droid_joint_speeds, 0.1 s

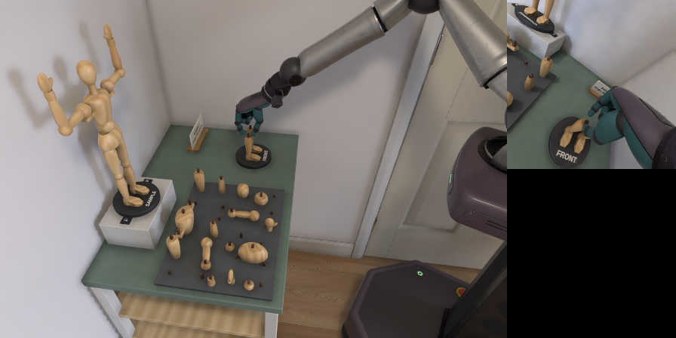R joints 26 64 41 79 -59 14 16, 709 55 123, 6 4 -100, 92 38 7, 8, tips 15 31 124, 15 63 125, 6 44 74, -10 40 66, -21 39 59. Torso joints 680. Camera 218 763 745, 41 -62 -67, -84 -55 -1

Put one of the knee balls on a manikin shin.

[0.00, -0.14, 0.07, 0.05, 0.07, 0.10, 0.01, 0.92, 0.000, 0.000, 0.000, 0.000, 0.000, 0.000, 0.000, 0.000, 0.000, 0.000, 0.000, 0.000, 0.000, 0.000, 0.000, 0.000]
